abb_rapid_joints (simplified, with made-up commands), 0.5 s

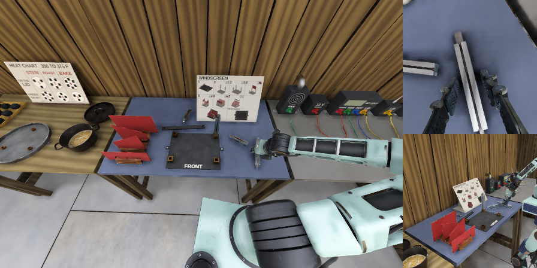R joints 72 68 59 139 52 -48 86, 429 -86 28, 40 -2 -91, -5 -100 0, 44. Torso joints 400. Head 11 54. Camera -8 149 727, 58 11 -81, 19 -98 0
MoveAbsJ [72.2,67.5,59.4,139.4,52.1,-47.6,85.8], v10, fine, tool0;
g_MoveTo 44.1;
Set_torso [400.0];
Set_head [11.0,54.1];

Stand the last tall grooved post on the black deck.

MoveAbsJ [72.3,67.5,59.4,139.6,51.9,-47.6,85.8], v10, fine, tool0;
g_MoveTo 0.4;
